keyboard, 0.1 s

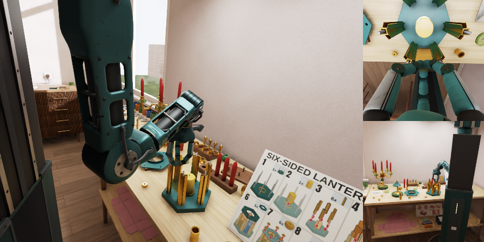R 20 364 600, -2 100 -3, 15 -2 -99, 0, tips 0 -6 151, 6 3 152, -9 5 152. Base. Camera 544, 3 33 95, 100 -9 0

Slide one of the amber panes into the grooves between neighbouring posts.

> f12 z19
